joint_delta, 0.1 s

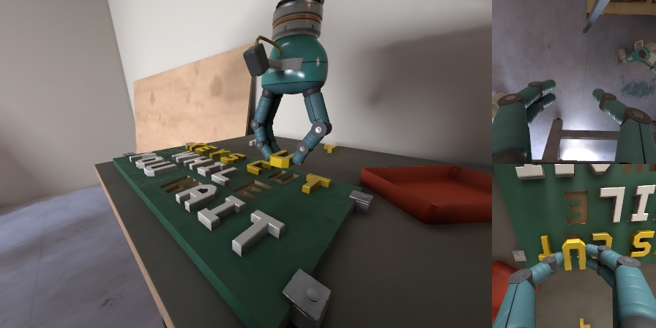R joints 114 31 -70 96 91 -94 24, 442 57 59, 0 0 -100, 41 91 0, 29, tips 0 -22 145, 12 23 146, -12 24 146. L joints 80 142 -76 98 -58 78 -139, 251 637 153, 0 0 -100, -43 -90 0, 56, tips 0 37 145, 12 -35 147, -12 -36 146. Torso joints 386. Base. Camera 183 31 131, 88 32 -34, 34 -94 0

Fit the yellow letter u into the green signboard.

R492503498507491509507485t500513496i500490497m500490497 L500500500500500500500499t500500500i500499500m500500500 B500500500
